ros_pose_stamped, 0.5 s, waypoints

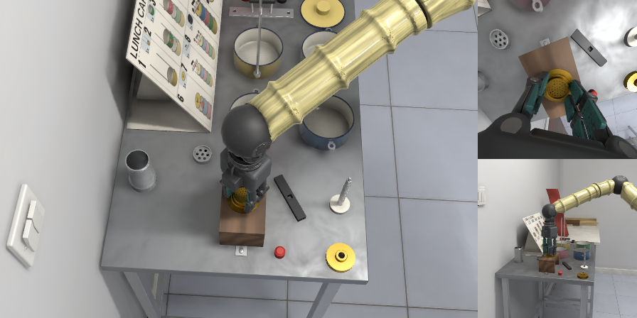R 738 -282 105, 1 0 -100, -84 54 0, 40. Base. Camera 700 206 1157, 5 -47 -88, -99 -12 1
pose: {position: {x: 0.7384, y: -0.2817, z: 0.1047}, orientation: {x: -0.477, y: 0.879, z: 0.000, w: 0.004}}
gripper: {position: 0.0402}
base: {forward: 0.0000, left: 0.0000, turn_left: 0.000}

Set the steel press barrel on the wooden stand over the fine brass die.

pose: {position: {x: 0.7386, y: -0.2822, z: 0.1043}, orientation: {x: -0.477, y: 0.879, z: 0.000, w: 0.003}}
gripper: {position: 0.0584}
base: {forward: 0.0002, left: 0.0000, turn_left: 0.000}
